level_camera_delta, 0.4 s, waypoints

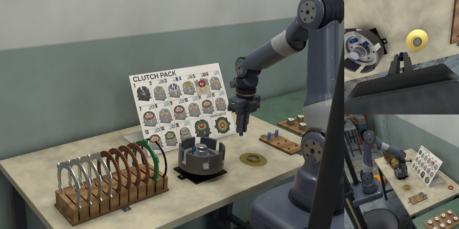R 268 612 1397, 1 100 1, 79 -1 61, 13. Base. Camera 749, 2 38 93, 100 -5 0

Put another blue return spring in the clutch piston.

R392504408499500501487
